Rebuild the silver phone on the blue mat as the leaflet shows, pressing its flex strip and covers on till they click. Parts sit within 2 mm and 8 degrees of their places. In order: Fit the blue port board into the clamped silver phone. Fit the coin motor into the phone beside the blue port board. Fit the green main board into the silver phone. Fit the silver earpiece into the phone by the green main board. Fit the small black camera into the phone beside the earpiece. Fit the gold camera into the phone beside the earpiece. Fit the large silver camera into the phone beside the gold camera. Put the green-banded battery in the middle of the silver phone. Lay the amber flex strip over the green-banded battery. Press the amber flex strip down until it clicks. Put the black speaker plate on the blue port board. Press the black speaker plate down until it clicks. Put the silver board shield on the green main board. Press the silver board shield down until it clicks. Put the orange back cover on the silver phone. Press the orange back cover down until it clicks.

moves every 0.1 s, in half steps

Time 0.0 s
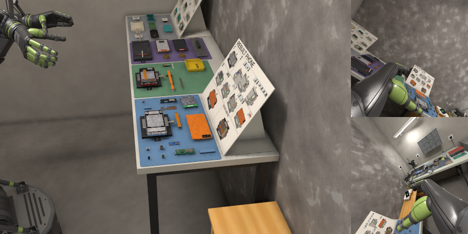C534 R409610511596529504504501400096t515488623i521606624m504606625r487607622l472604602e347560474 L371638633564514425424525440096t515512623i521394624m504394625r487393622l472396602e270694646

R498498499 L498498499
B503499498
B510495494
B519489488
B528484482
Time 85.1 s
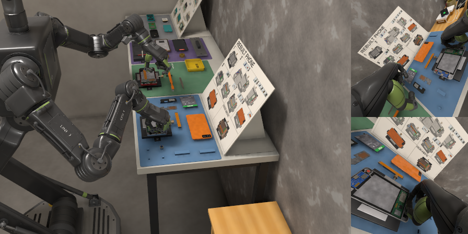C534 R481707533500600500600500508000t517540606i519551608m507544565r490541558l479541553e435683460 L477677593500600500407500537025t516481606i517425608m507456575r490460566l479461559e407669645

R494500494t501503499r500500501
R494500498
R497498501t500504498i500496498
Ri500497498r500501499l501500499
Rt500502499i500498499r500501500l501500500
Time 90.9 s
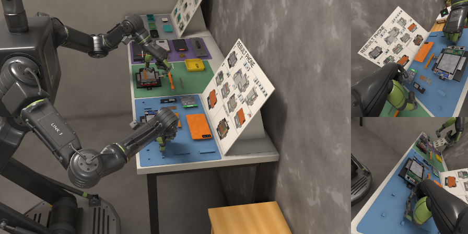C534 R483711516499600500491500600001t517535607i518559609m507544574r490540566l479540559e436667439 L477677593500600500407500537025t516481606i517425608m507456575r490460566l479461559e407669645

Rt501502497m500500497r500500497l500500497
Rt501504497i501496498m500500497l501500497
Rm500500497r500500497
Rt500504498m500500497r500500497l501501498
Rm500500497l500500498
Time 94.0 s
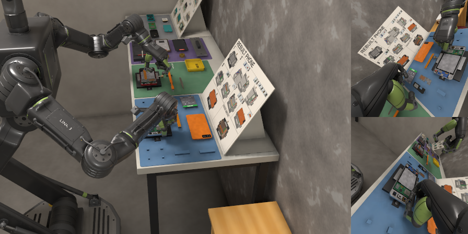C534 R485707534505600501491499600002t518534606i519558608m507545564r490542558l478542552e443668450 L477677593500600500407500537025t516481606i517425608m507456575r490460566l479461559e407669645

hold
hold
R497500498
R496500495
hold
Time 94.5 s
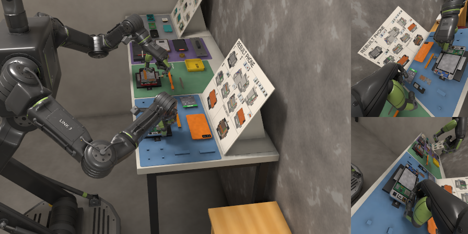C534 R484707534505600502491499600002t518534606i519558608m507545564r490542558l478542552e443668450 L477677593500600500407500537025t516481606i517425608m507456575r490460566l479461559e407669645

R496500499
hold
R496500499
R496500499498500499500
hold
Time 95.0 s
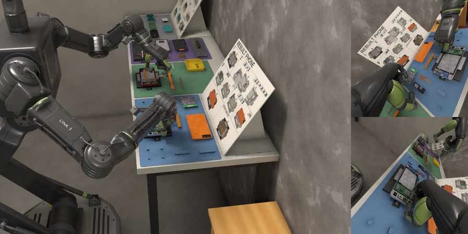C534 R484707534506600501491499600002t518534606i519558608m507545564r490542558l478542552e443668449 L477677593500600500407500537025t516481606i517425608m507456575r490460566l479461559e407669645

hold
hold
Ri500498499r500501500 L511496498500494500500t499505503i498494503
R498498499t500501500i500499500r500501500 L526496498500486500500t499507505i499493505
R498494499t500499500i500501500r500499500 L542494499500478500500i499494504
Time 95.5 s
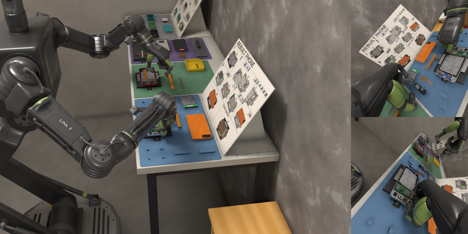C534 R484707534506600501491500600002t517534606i518558608m507545564r490542558l478542552e443668449 L480677593499600500405499532031t516484609i515421611m507456575r490460566l479461559e410669644

R498484499r500499500 L554492498501472498500
R499464497501504498500t500496500i500503500 L560492497501470498500t500502501
R499446494501506498500t499488500i498513500m500499504r500500502l500499501 L560492497501468498500
R498424492500508500500t499487501i498515500m500499507r500500504l501498505 L559492498499466497500
R499406490502510501500t499489501m500499507r500499503 L556498499499468497500
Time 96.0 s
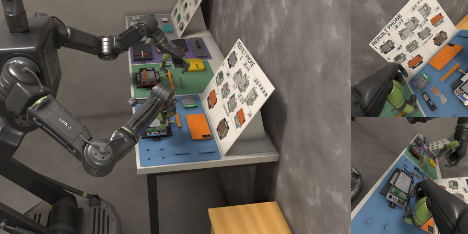C534 R484696533506600501495500600017t517524606i517569608m507544567r490541559l478541553e444664448 L496675593500600500400500504036t515488612i515419612m507456575r490460566l479461559e421667635

R500400486502512501500t499495500m499500506r500500502l500499502 L550516500501472498500
R501406481499514502500t500498500r500500502l500500502 L542538499501478498500
R502436479499520502500m500500503r500500502 L529564500501486498500
R503468478501528503500 L517582499501492498500
R502486475502534504500m500500501r500500502l500500502 L509586501500494500500
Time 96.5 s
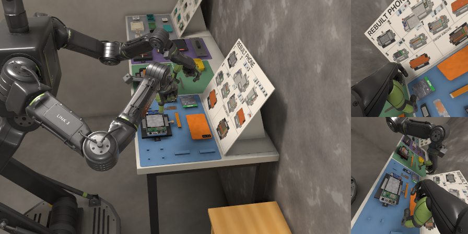C534 R485677528505600500513499599024t517519607i517574608m506543574r490541563l478540558e446656443 L507689593500600501401500485036t515488612i515419612m507456575r490460566l479461559e423670628

R503492473501536503500r500500502 L506580499500494500500
R503498473501536503500r500500502 L506562499
R504500472501536503500r500500502 L504542501499498497500
R504502469499536502500 L502522501
R504502469499534502500
